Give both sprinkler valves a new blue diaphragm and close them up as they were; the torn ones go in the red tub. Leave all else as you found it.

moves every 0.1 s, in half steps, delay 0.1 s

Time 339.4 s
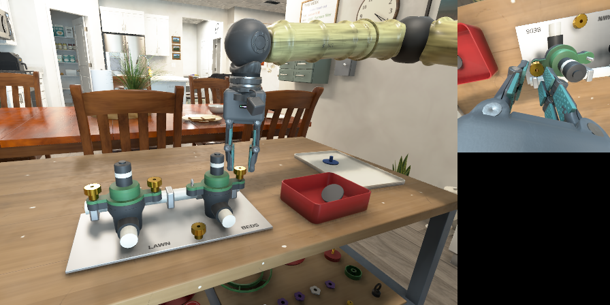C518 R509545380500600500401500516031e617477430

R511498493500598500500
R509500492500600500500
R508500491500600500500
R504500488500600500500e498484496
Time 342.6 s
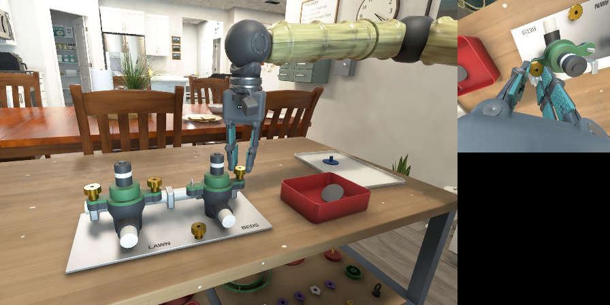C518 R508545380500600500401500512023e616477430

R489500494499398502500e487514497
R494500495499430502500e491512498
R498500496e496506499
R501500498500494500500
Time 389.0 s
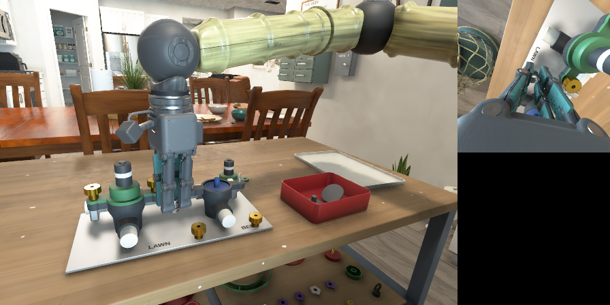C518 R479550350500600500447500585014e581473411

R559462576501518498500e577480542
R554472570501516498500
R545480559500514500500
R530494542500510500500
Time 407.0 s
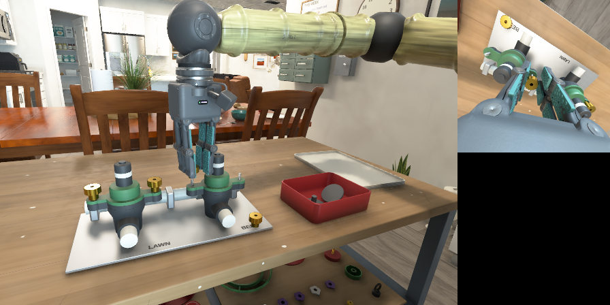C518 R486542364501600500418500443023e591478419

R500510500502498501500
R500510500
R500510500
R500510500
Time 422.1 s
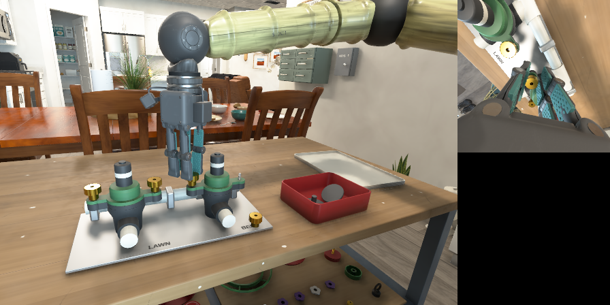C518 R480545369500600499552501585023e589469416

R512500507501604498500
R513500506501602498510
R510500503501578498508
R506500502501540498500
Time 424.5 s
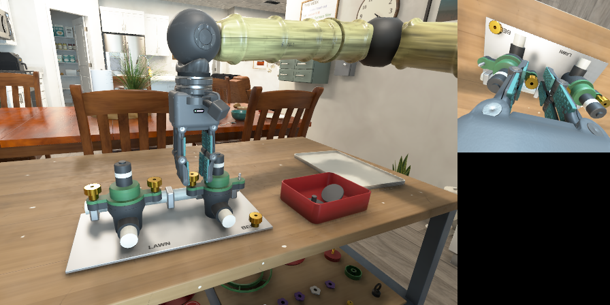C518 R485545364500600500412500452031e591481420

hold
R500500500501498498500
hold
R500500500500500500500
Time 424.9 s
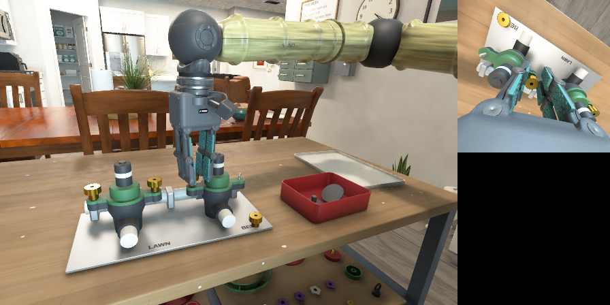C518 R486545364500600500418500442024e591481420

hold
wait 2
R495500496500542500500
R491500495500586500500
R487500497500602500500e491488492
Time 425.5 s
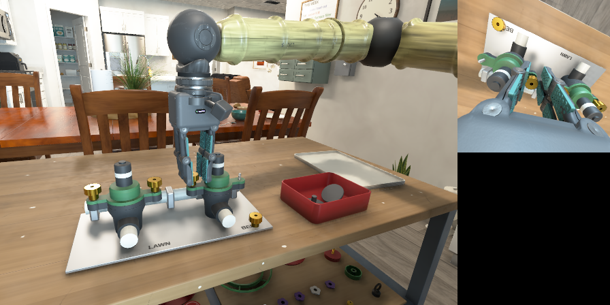C518 R485546363500600500408500461023e591481420

R487500500500604500500e486494491
R486500501500604500500
R489500504500604500500
R489500507500604500500
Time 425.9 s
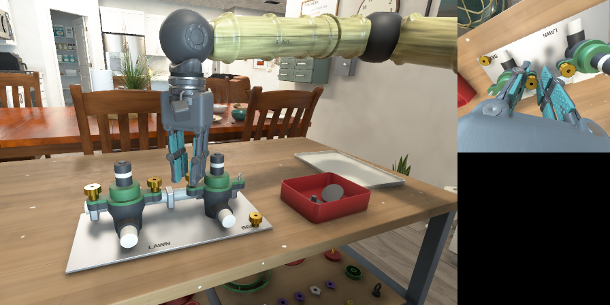C518 R482546363500600500407500536023e589478418

R491500508500606500500
R493500512501608498500
R496500512501608498500e498486496
R497500513501608498500
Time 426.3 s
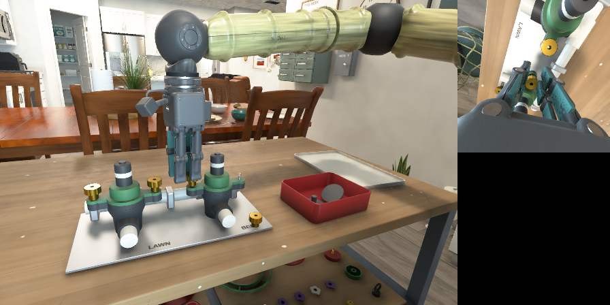C518 R480546365500600500461501592023e588474416

R501500514502608501500
R503500513503606500500
R506500512501604498500
R510500510501604498500e508478499
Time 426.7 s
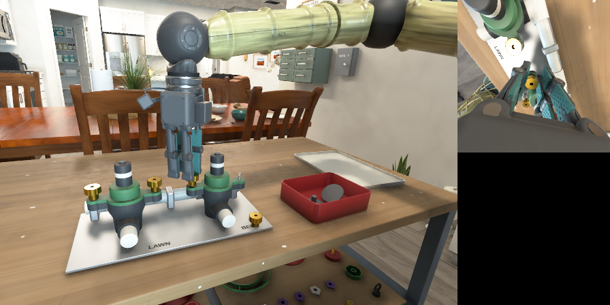C518 R480546368500600500538500592023e588470416

R511500509501604498500e508480499
R512500507501602498500e507478498
R512500504501600498510
R509500502501570498508
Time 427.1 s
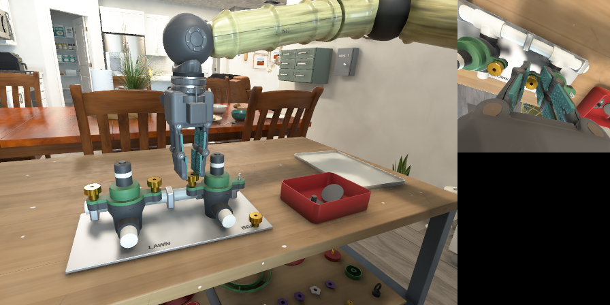C518 R482546370499600500592501539023e590465416

R506500499501530498500
R497498497500476500500
R491496495500426500500
R489498494500402500500
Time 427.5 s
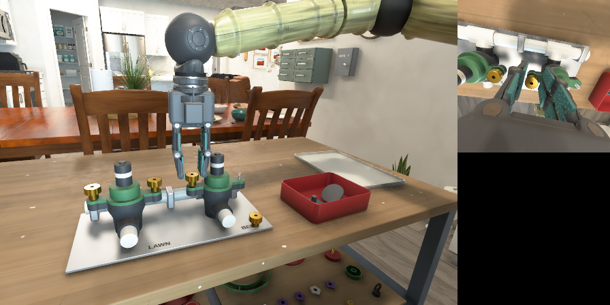C518 R482545370500600500594500533031e591463416

R489498491500396500500
R490498490500396500500e490530502
R493500489500396500500
R496500489500396500500
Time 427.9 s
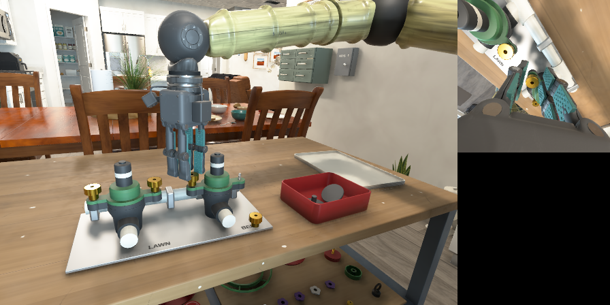C518 R480545368500600500544500590031e589468416

R499500486500394500500
R501500486500392500500
R503500487500392500500
R504500488500392500500e501524506
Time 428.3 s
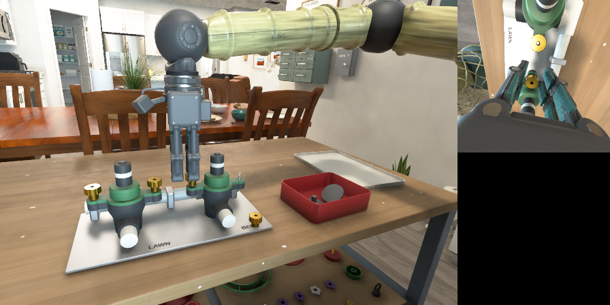C518 R480545366500600500467500594031e588472416

R509500489500392500500
R512500492500392500500
R513498493500392500500
R512500494500394500500
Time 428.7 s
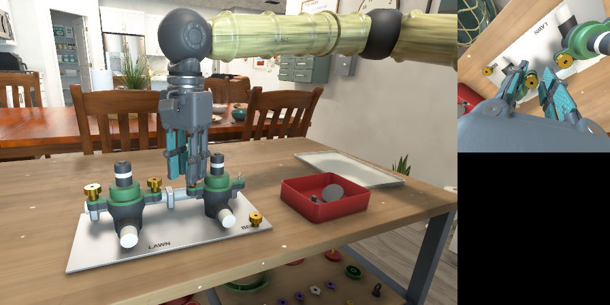C518 R482545363500600500409500541031e588476417

R513502497498396499500e512522510
R513502500498396499500e512522510
R512502504500398500488e512518510
R507500503500424500500
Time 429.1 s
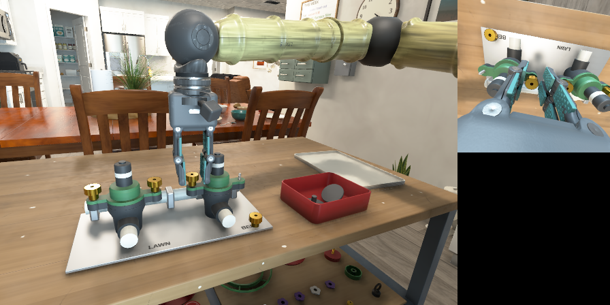C518 R485545363500600500406500465031e590480419

R504502501500464500500
R498502499500520500500
R493502497500570500500
R488502496500598500500
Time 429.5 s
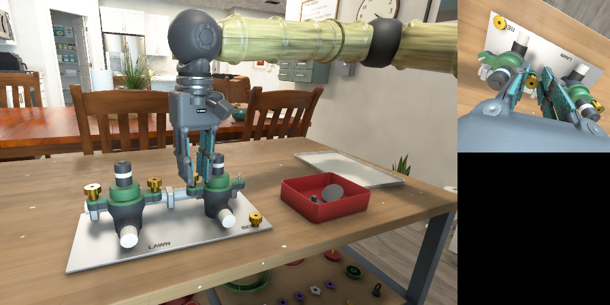C518 R485545363500600500410500456024e591481420

R487502497500604500500e491490492
R487502500500604500500e486494491
R487502503500604500500
R488502506500604500500
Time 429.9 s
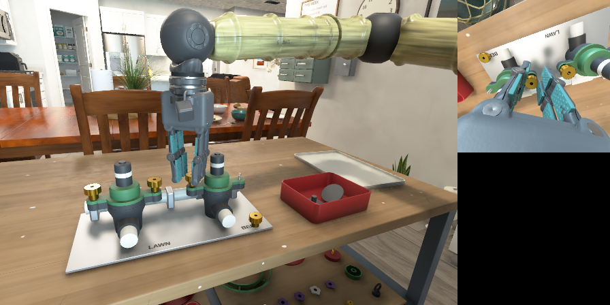C518 R482545363500600500405500531024e589478418

R491502508500606500500
R491502511500608500500
R494502511500608500500e498488496
R497502513500608500500e501490498
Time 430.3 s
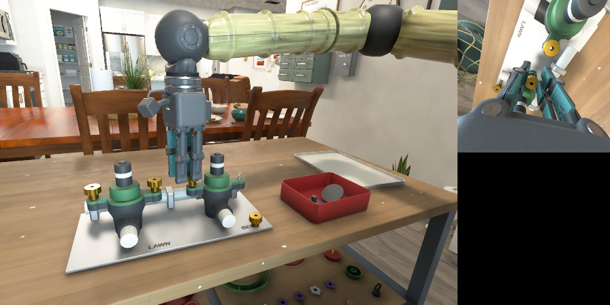C518 R480546365500600500455500589023e588475417

R500502513500608500500
R503502513502606501500
R506502512503604500500
R507502511501604498500
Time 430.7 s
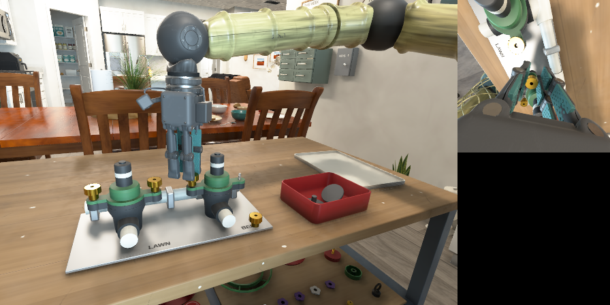C518 R480546368499600500533500594023e588471416

R510502510501604498500e508480499
R511502509501604498500
R513502506501604498500
R510502503501582498510
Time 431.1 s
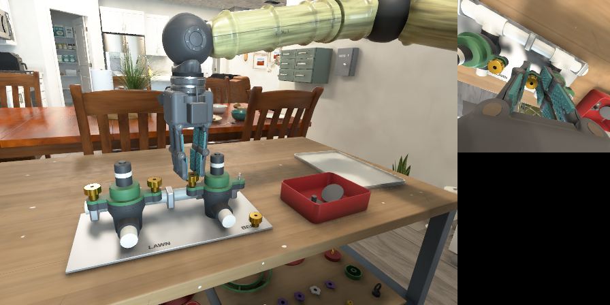C518 R482546370500600500590501544023e590466416

R507500501501542498508
R498498499501492498500
R493498497500438500500
R489496494500406500500
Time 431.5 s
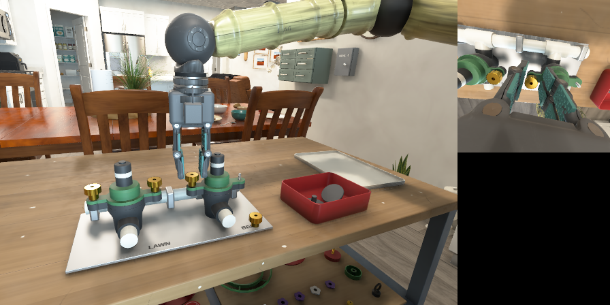C518 R483546370500600500596500528031e591463416

R489496494500396500500e492530504
R490498490500396500500
R492502488500396500500
R494500488500396500500
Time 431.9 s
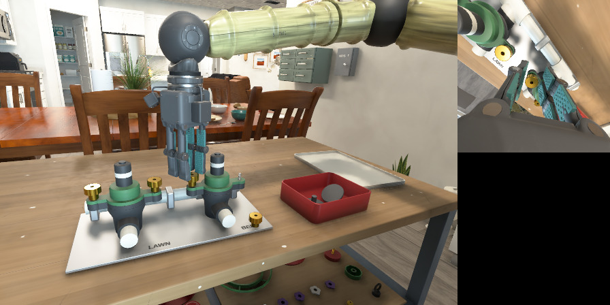C518 R480545368500600500550500587031e589469416

R499500486500394500500
R500500487499394502500e499522504
R503500487499392502500e501522506
R506500487500392500500e499522504
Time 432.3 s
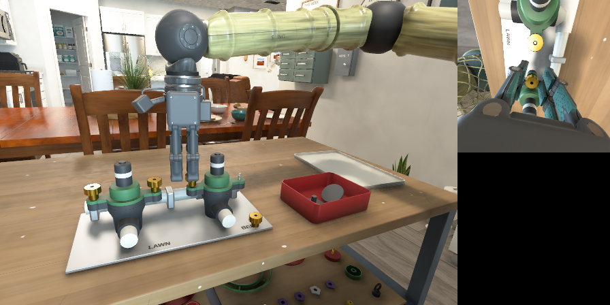C518 R480545366500600500473500596031e588473416

R507498488500392500500e499522504
R509500492500394500500
R511500493500396500500
R512500494500396500500
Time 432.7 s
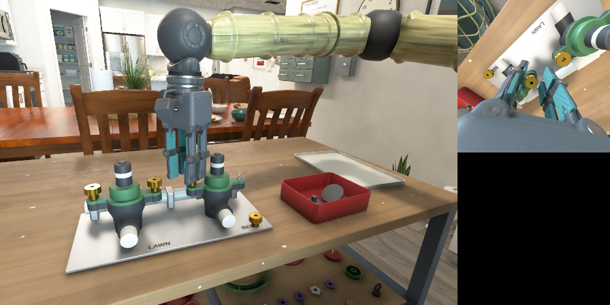C518 R482545364500600500412500548031e588477417

R513500497500396500500
R513502500500396500500e511518509
R513502503500396500500e512520510
R510502503500412500488e509516508
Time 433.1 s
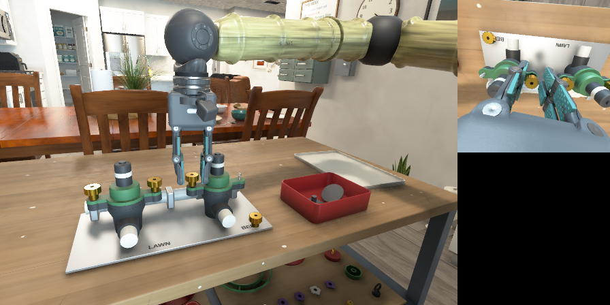C518 R485545363500600500404500472031e590480419

R506502502500448500500
R503502500500480500500
hold
hold
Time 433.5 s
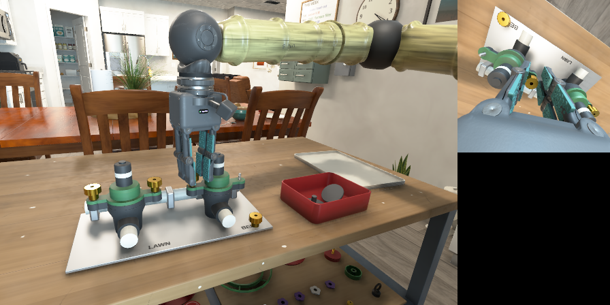C518 R486546364500600500419500442025e592482420

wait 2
R495500496500544500500
R489500494500586500500
R487500497498604499500
R486500499498604499500e491490492
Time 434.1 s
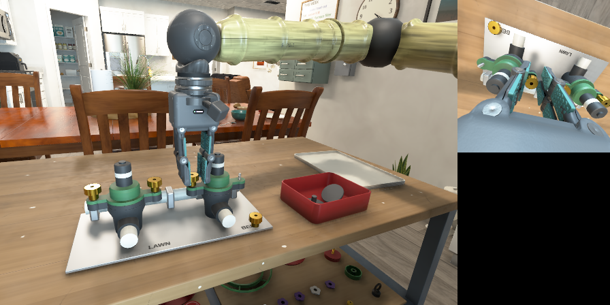C518 R485546363500600500405500470025e590480419

R487500500500604500500e491490492
R487500503503604500500e491488492
R489500507500604500500
R491500508500606500500
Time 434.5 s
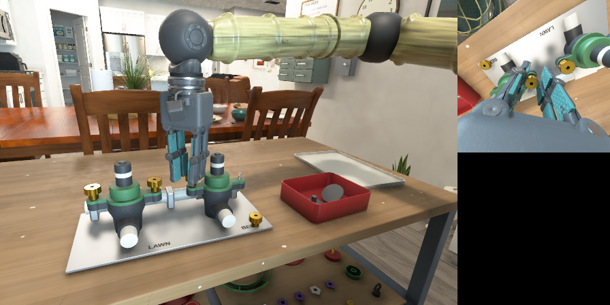C518 R482546363500600500411500545024e588478417

R492500509500608500500
R496500512501608498500
R497500513501608498500e500486497
R500500513503608500500e506484499
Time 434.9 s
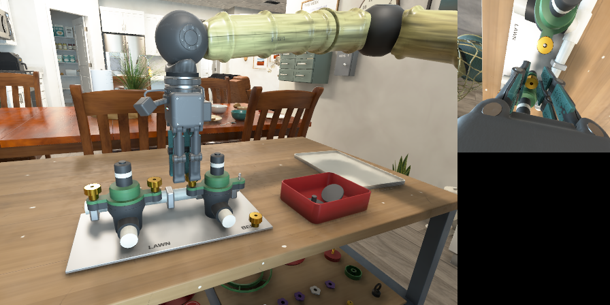C518 R480546366500600499470501595024e588474416

R503500513502606501500e507482501
R504500511502604501500
R507500511500604500500
R508500509501604498500
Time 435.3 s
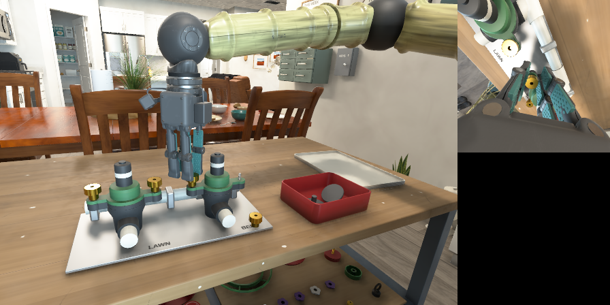C518 R480546368500600500547500588023e589470416

R511500509501604498500
R511500506501600498510e507480498
R509500505501570498508e506488499
R504500501501530498500e501492498
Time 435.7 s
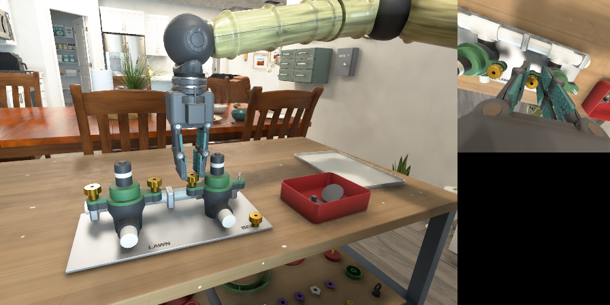C518 R482546370500600500595500531024e591465416

R497498497500476500500
R491496495500426500500
R489496494500400500500
R489498491500396500500
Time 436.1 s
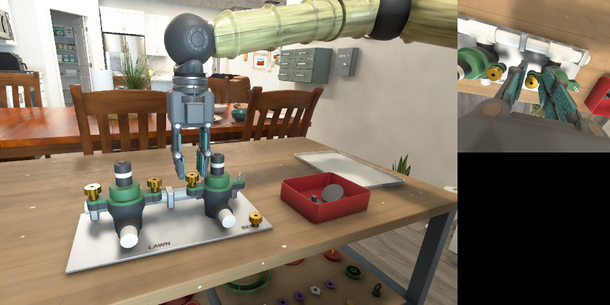C518 R482545370500600500591500542031e591466416

R490500490500396500500
R492500488500396500500e492526501
R494500488500396500500e495530503
R499500486500394500500
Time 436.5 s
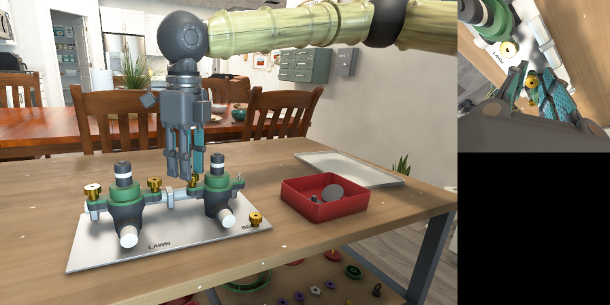C518 R480545368500600500536500593031e588470416

R501500486499392502500
R504500485499392502500
R506500489500392500500
R509500489500392500500
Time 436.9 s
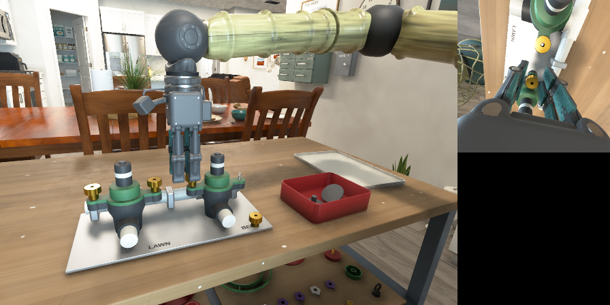C518 R480545365500600500458500591031e588475417

R510500490500394500500e505520507
R512500494500396500500e507522508
R513500497500396500500
R513500497500398500500
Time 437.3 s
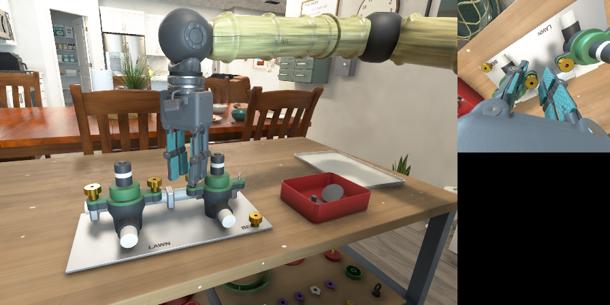C518 R482545363500600500406500533031e589479418

R513500497500398500500
R512502502500396500488
R509502505500420500500e509516508
R506502502500460500488
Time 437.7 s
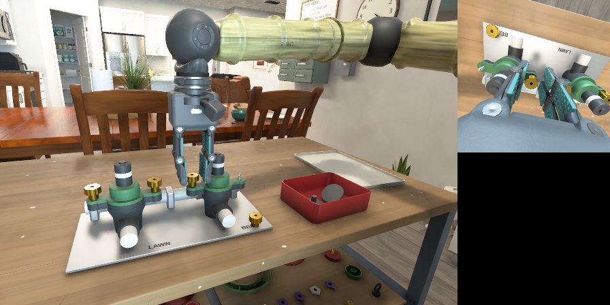C518 R485545363500600500409500458028e591481419

R498502499500514500500
R493502497500566500500
R488502496500596500500
R486502499500604500504e491488492
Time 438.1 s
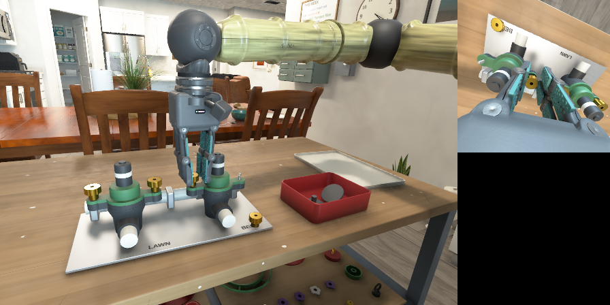C518 R485546363500600500407500462023e591481420

R487502500500598500500e488496493
R492502501500562500500e495496496
hold
hold
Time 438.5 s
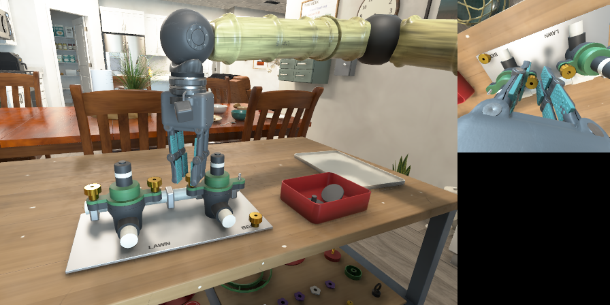C518 R483546363500600500403500526023e589479418

R500502500500500500500
hold
hold
R499502502500514500500
R496502502500530500500
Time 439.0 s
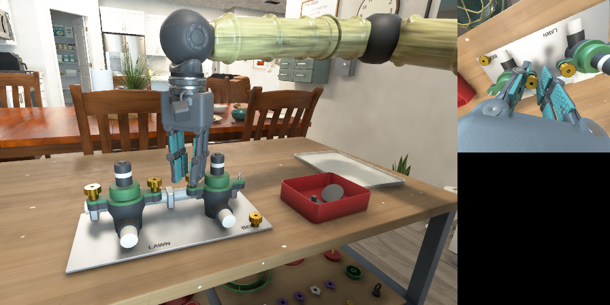C518 R482546363500600500404500529023e589479418

R496502502500538500500
R496502502500538500500
R496502502500538500500
R497502503500538500500
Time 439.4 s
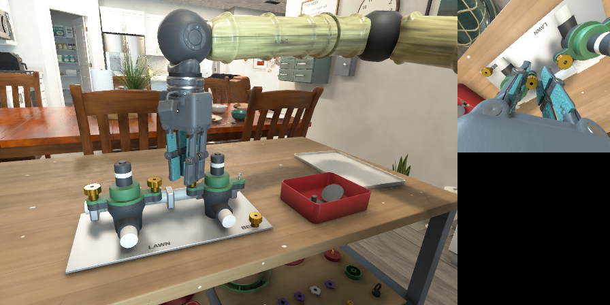C518 R481546364500600500416500554023e588478417

R497502503500538500500
R497502503500538500500
R497502503500538500500e502500501
R497502503500538500500
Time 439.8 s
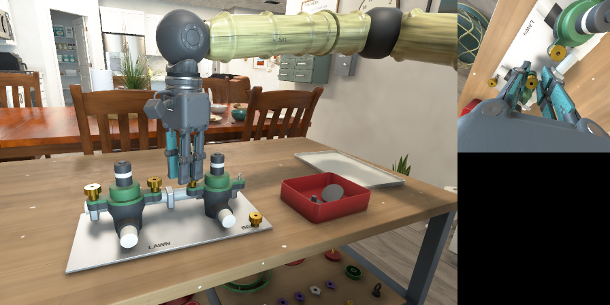C518 R481546364500600500434500575023e588476417

R499502504500538500500
R499502504500538500500
R499502504500538500500
R499502504500536500500
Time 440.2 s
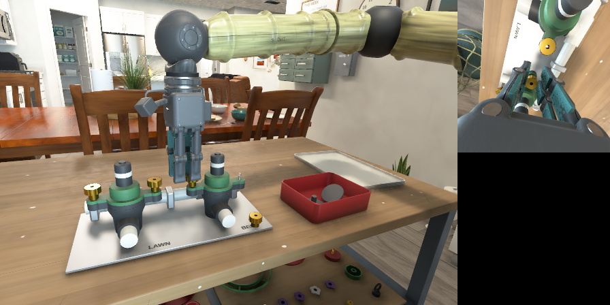C518 R480546365500600500458500591023e588475417

R499502504500536500500
R499502504500538500500
R501502506500538500500
R502502504500538500500e502502501
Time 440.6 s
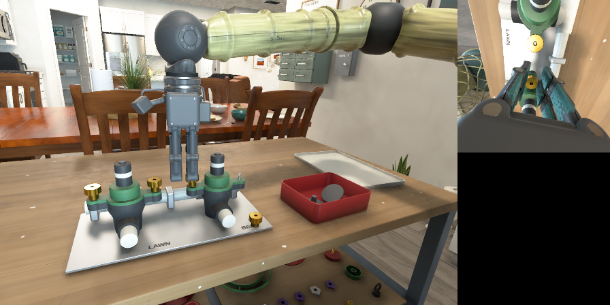C518 R480546366500600500485500599023e588474416

R502502504500538500500
R502502504500538500500
R502502504500538500500
R502502504500538500500
